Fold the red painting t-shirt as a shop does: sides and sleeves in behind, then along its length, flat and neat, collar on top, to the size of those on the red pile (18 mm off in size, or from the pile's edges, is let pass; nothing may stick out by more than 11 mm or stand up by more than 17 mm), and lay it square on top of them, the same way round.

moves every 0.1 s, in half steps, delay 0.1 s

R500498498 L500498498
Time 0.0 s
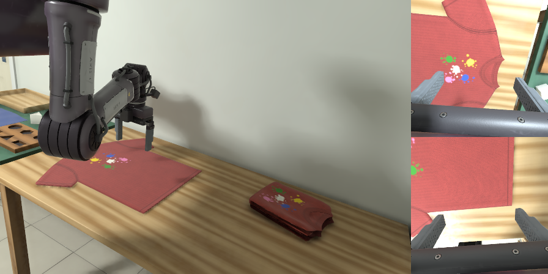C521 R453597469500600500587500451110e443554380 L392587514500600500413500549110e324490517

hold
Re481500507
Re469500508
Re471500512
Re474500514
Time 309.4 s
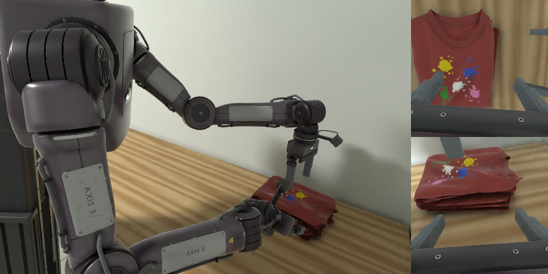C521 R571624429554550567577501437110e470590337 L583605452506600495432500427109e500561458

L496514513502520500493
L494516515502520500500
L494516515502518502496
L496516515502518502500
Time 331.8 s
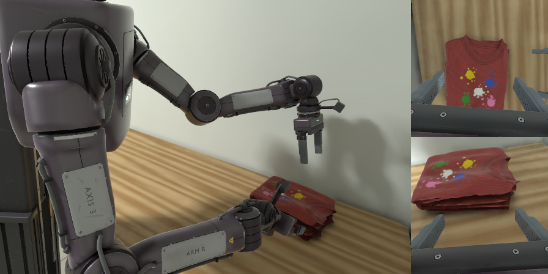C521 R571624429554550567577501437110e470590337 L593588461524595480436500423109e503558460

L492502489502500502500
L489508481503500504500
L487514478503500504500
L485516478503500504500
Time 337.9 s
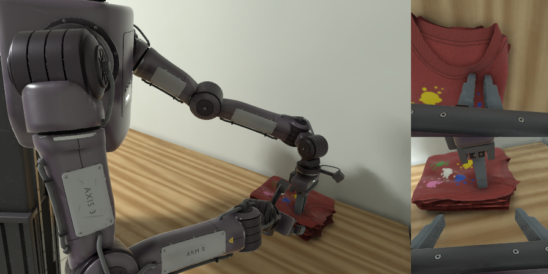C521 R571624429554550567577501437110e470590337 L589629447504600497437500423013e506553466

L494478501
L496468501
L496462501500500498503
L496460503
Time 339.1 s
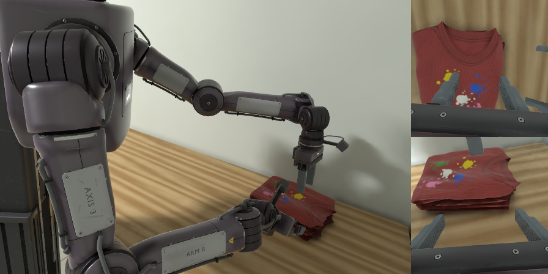C521 R571624429554550567578501437110e470590337 L590607451511599491437500422069e506551470

L500462514495500495511e500498502
L500462514495500495500e499502496
L502464512495500495509e499502492
L502462514495500493500e498506486
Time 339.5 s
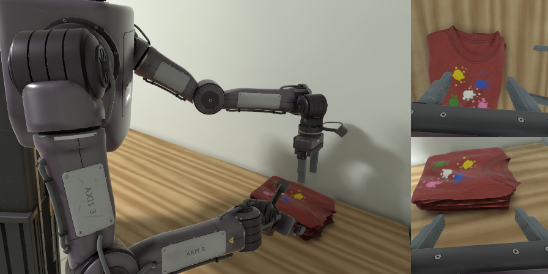C521 R571624429554550567577501437110e470590337 L591600454515598488437500422085e506551470

L500464516495500493508e497508482
L500466516495500495500e500504484
L500468516495500495505e500500488
L500470514495500495500e501498494
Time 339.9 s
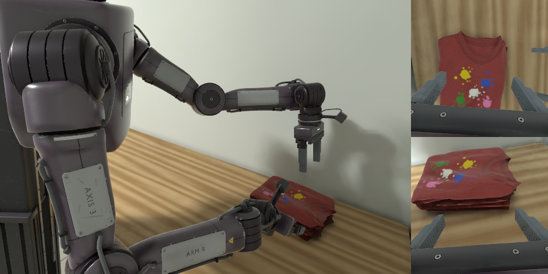C521 R571624429554550567577501437110e470590337 L592592458520597484437500422103e506553466

L498476512497500496500e502498500
L497480510499500496500e500498500
L497486507e498502500
L494492503498500498500
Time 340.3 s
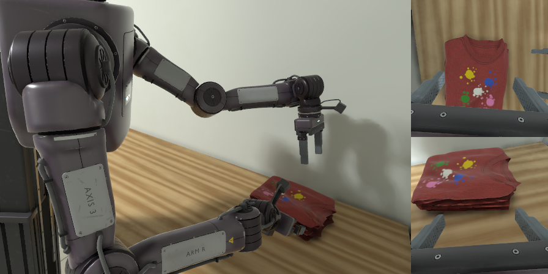C521 R571624429554550567577501437110e470590337 L593588460523595481437500423108e506552463

hold
L496496501500500500500
hold
hold
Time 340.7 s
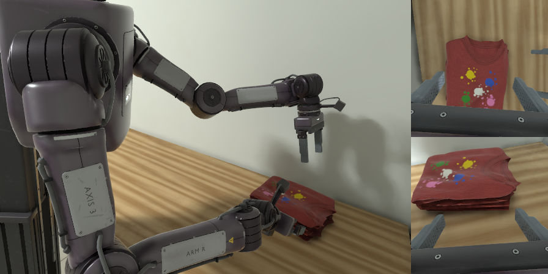C521 R571624429554550567577501437110e470590337 L593587461524595480437500423108e506552463

L494496499
hold
R498494500 L494494499
R498484500e506486501 L494484499e501486508
R498470498e506470501 L494468499e501470510
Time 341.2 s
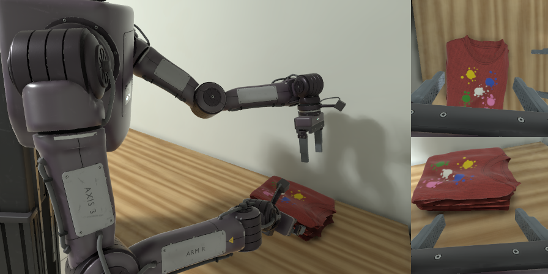C521 R570624429554550567578501437110e470590337 L593587461523595481437500423108e506552463

R498458498e504460501 L494454501e501460508
R498450500e504458501 L494446501e502454502
R498450500e507458503 L494448499e503454504
R498456500e505458503 L494454499e501456508
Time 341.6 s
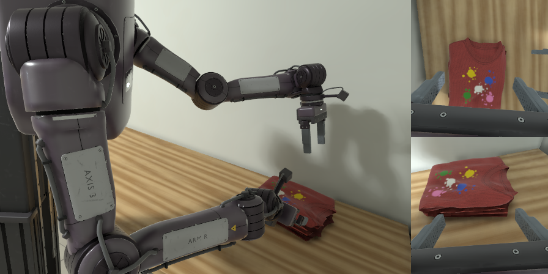C521 R571614429555550567577501437110e471580336 L593576461524595480437500423108e506541462

R498458500e505458503 L494456501e501458508
R498460500e505460503 L494456501e501460510
R498458500e504460501 L494456499e501460508
R498458498e504460501 L494458499e501460510
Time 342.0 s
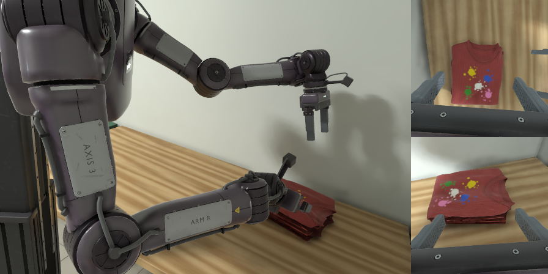C521 R571606429554550567577501437110e471573336 L593568461524595480437500423108e506535462

R498462498e505460503 L494460501e500462512
R498462500e505460503 L494458501e499460510
R498466500e505460503 L494464501e500464512
R498476500e505466503 L494476499e496472517
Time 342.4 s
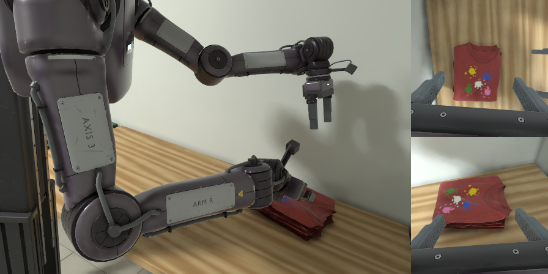C521 R571597429554550567577501437110e471564336 L593560461523595481437500422108e506526462

hold
hold
hold
hold
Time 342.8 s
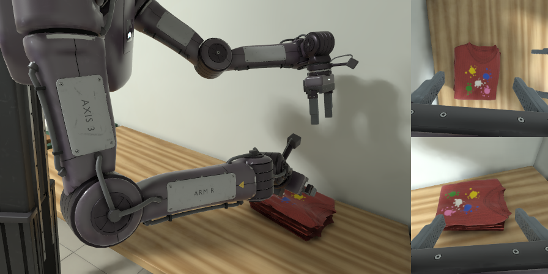C521 R570595429554550567577500437110e471560337 L593557461523595481437500423108e506523463

L494494499
hold
hold
hold
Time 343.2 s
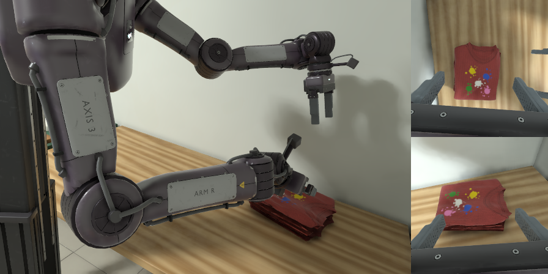C521 R571594429554550567577501437110e471560337 L593557461523595481437500423108e506523463

hold
hold
hold
hold
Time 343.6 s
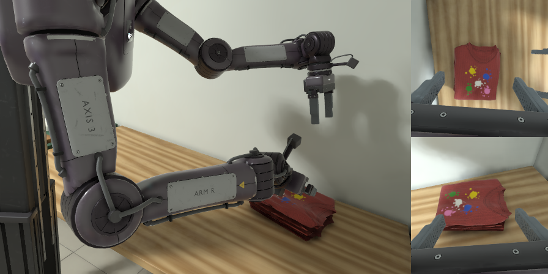C521 R571594429554550567577501437110e471560337 L593557461524595481437500423108e506523463

hold
hold
hold
hold
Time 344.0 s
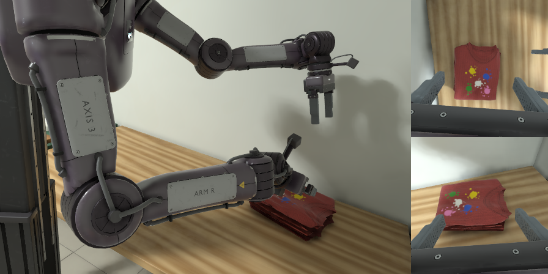C521 R571594429554550567577501437110e471560337 L593557461524595481437500423108e506523463

done
